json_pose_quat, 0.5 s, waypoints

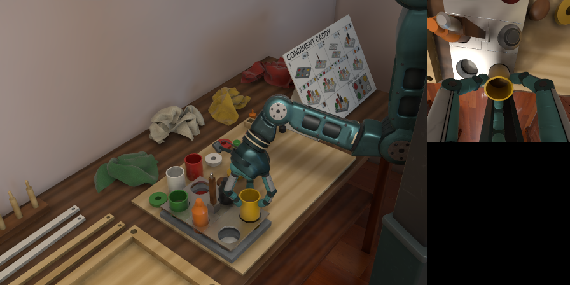R 222 256 114, 0 1 -100, 7 -100 -1, 45, tips 0 -30 152, 27 16 152, -27 15 151. Base. Camera -532 614 887, 76 -28 -59, -37 -93 -5
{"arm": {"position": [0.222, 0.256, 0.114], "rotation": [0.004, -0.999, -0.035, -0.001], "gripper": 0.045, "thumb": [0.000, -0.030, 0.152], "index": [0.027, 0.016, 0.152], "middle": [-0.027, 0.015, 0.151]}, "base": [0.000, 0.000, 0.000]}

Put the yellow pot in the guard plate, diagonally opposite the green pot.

{"arm": {"position": [0.222, 0.256, 0.087], "rotation": [0.005, -0.999, -0.036, -0.004], "gripper": 0.030, "thumb": [0.000, -0.010, 0.143], "index": [0.002, 0.001, 0.139], "middle": [-0.002, 0.000, 0.139]}}
